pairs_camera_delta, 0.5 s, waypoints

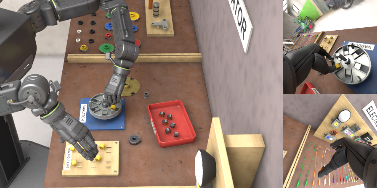R -167 138 1133, -2 71 70, 92 28 -27, 81, tips 13 -10 103, 18 89 104, 3 90 105, -11 90 102, -24 88 86. L -111 27 1599, -1 72 70, 47 -61 64, 13, tips 12 -22 104, 13 -57 106, 6 -37 58, -8 -34 52, -18 -33 46. Base. Camera 1235, 1 -71 -70

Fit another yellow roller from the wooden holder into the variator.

R: position x=+0 y=+1 z=+0 | L: position x=-76 y=+78 z=-126 rotation rx=+0.4 ry=+12.1 rz=+12.0 grip=+1 thumb thumb_x=+0 thumb_y=+0 thumb_z=+0 index index_x=-1 index_y=+0 index_z=+0 middle middle_x=-1 middle_y=+1 middle_z=+5 ring ring_x=+0 ring_y=+0 ring_z=+3 little little_x=+1 little_y=+0 little_z=+3 | base forward=+0 left=+0 turn_left=+0.0
